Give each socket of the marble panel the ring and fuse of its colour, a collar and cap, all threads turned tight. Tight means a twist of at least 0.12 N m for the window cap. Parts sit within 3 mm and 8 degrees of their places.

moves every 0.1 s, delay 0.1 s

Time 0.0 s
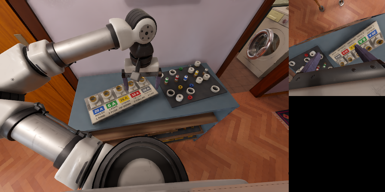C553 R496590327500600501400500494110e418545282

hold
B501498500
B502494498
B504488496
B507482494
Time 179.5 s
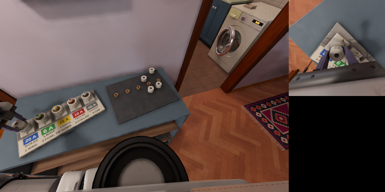C554 R346639308500600500498500600048e409574243

R500499500500438500500
R500500500500439500500
R500500500500439500500
R500500500500443500483
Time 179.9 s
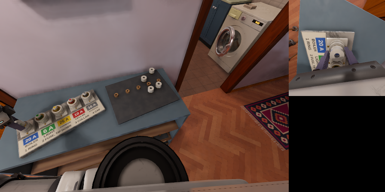C554 R346639308500600501416499554048e410573243

R500500500500462500500
R500500500
hold
hold
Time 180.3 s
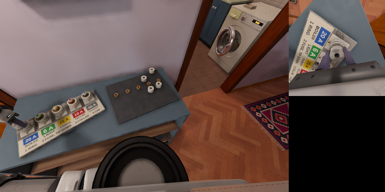C554 R346639308499600501401499513040e410572243

hold
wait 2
R500500500500521500500
R500500500500541500500
R500500500500551500500
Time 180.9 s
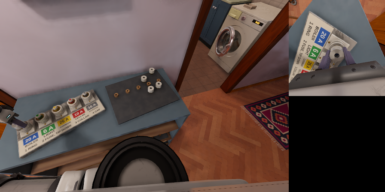C554 R346639308500600501403499522039e410572243

R500500500500552500500
R500500500500553500500
R500500500500553500500
R500500500500553500500
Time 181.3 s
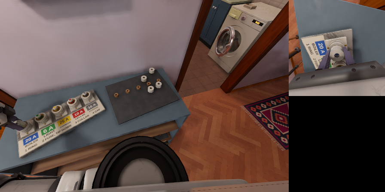C554 R346639308500600501435499576039e410573243

R500500500500553500500
R500500500500553500500
R500500500500552500500
R500500500500550500500
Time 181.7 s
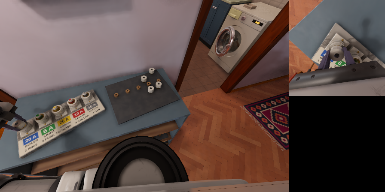C554 R346639308500600501514499599039e410574243

R500500500500548500500
R500500500500542500500
R500500500500534500500
R500500500500525500500
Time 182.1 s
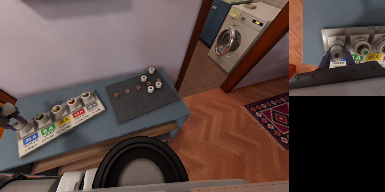C554 R346639308500600501568500573039e410574242

R500500500500518500500
R500500500500514500500
R500500500500514500500
R500500500500514500500
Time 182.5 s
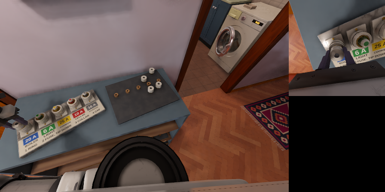C554 R346639308500600501590500544039e410574243

R500500500500514500500
R500500500500514500500
R500500500500514500500
R500500500500513500500
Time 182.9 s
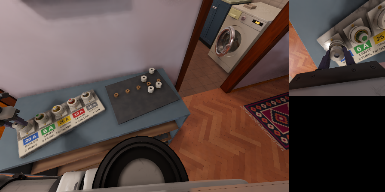C554 R346639308500600501597500525039e410574243

R500500500500513500500
R500500500500514500500
R500500500500514500500
R500500500500514500500
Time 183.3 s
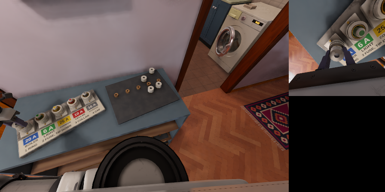C554 R346639308500600501600500506039e410575243

R500500500500514500500
R500500500500514500500
R500500500500514500500
R500500500500514500500
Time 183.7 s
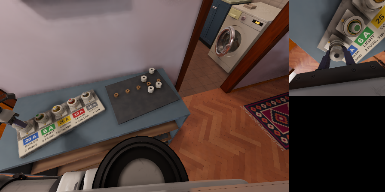C554 R346639308500600501599500486039e410575242

R500500500500513500500e499504501
R500500500500510500500
R500500500500498500500
R500500500500494500500
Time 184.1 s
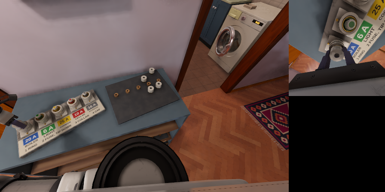C554 R346639308500600501595501469039e410576242

hold
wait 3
R500500500500500500500
R500500500500502500500
R500500500500503500500
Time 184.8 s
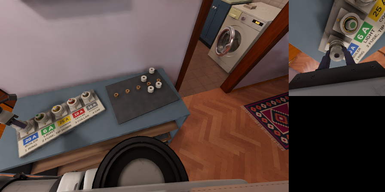C554 R346639308500600501596501473039e410576242

R500500500500504500500
R500500500500504500500
R500500500500504500500
R500500500500504500500
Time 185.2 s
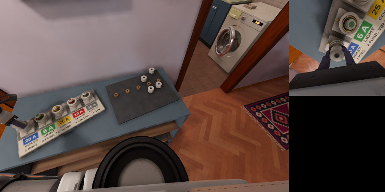C554 R346639308500600501595501469039e410576242

R500500500500504500500
R500500500500503500500
R500500500500503500500
R500500500500504500500
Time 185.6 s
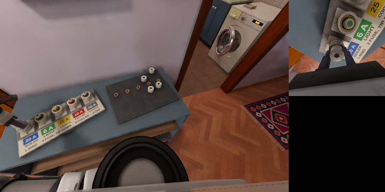C554 R346639308500600501594501465039e410576242

R500500500500504500500
R500500500500504500500
R500500500500504500500
R500500500500504500500
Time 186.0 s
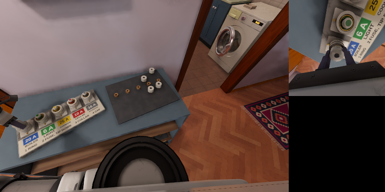C554 R346639308500600501592501460039e410576242

R500500500500504500500
R500500500500504500500
R500500500500504500500
R500500500500504500500
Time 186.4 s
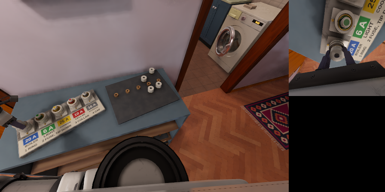C554 R346639308500600501590501456039e410576242

R500500500500504500500
R500500500500504500500
R500500500500504500500
R500500500500504500500
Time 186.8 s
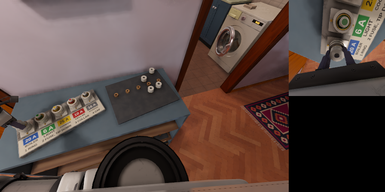C554 R346639308500600501587501451039e410576242

R500500500500504500500
R500500500500504500500
R500500500500504500500
R500500500500504500500
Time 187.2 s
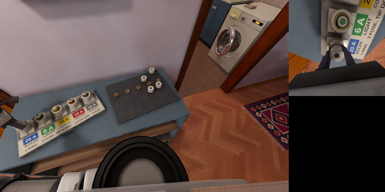C554 R346639308500600501585501447039e410576242

R500500500500500500500
hold
hold
hold
hold
R500500500500500500513
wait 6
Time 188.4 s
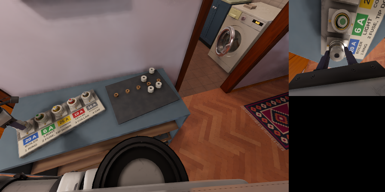C554 R346639308500600501585501447052e410576242

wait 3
R500492500
R501482501
R508471505500498500500
R518468510500496500500
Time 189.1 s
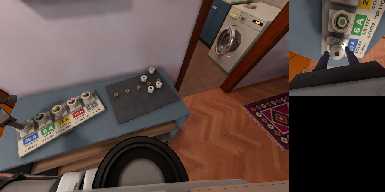C554 R346636308500600501585501447052e410574242

R532475519500492500500
R543487525500489500500
R549496529500486500500
R550499529500483500500
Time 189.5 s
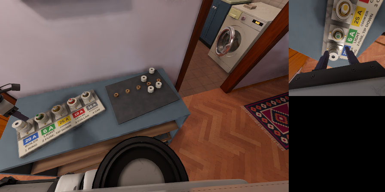C554 R358626315499600501590501456052e410568240

R550499530500482499500
R550500530500482499500
R550500530500482499500
R550501529500481500500
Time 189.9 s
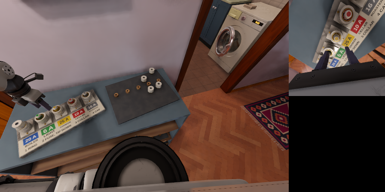C554 R376625325499600501597501476052e410566241

R550500529500481500500
R550500529500482500500
R549500530500482500500
R549500530500481500500
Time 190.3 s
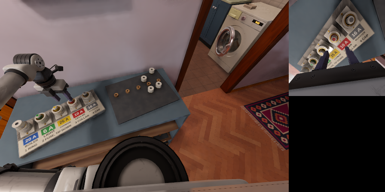C554 R397625337499600500600501502052e410563249

R550500530500481499500e502499530
R550500529500482499500e503501531
R549500529500482500500
R549500529500482500500
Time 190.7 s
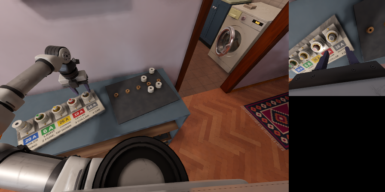C554 R420626351500600500595500531052e411563261

R550500530500482500500
R550500530500482500500
R550500530500481500500
R549500529501481500500
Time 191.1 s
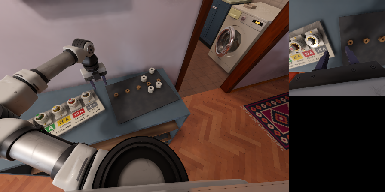C554 R441625363500600500584501554052e415561277

R549500529501482500500
R550500530500482500500
R550500530500482500500
R550500530500482500500
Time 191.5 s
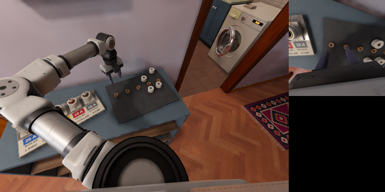C554 R459625373500600500569500572052e423560294

R549501529501482500500
R549504529501482500500
R547511528501482501500
R545518526500482500500
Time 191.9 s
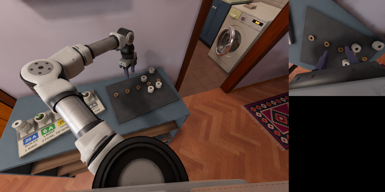C554 R480626385500600500548500588052e435559310

R538523522500484500500
R529524517501487500500
R519519512501491500500
R511513507501494500500
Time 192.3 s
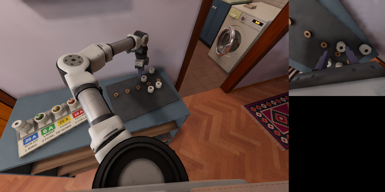C554 R498635396500600499524501597052e448564322

R505507503500497500500
hold
hold
R500500500
